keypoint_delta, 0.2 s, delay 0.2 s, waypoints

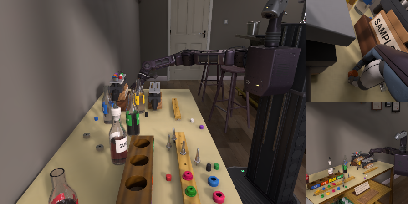R -95 432 1217, 0 100 0, -66 0 -75, 5, tips 12 27 104, 13 51 106, 5 37 57, -8 34 51, -18 33 46. Base. Camera 1245, 0 35 94, 100 1 0

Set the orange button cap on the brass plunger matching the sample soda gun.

R500494499497500498502500505t502512497i502487495m500501496r500501496l500501497 B500500500
